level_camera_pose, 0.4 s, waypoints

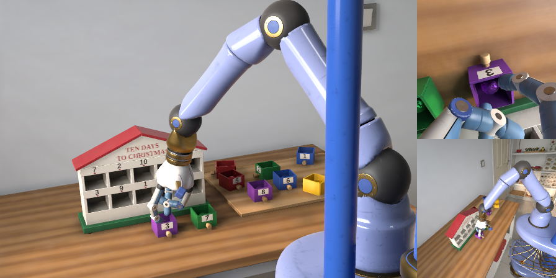R -126 642 1345, -22 97 8, -91 -23 33, 37, tips 0 29 103, 23 11 145, -23 11 146. Base. Camera 683, -2 32 95, 100 5 0
R468661586478597508409477533037t500500500i500500500m500500500 B500500500

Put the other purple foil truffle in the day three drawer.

R476655589476597509412475539034t500500499i497501501m503502502
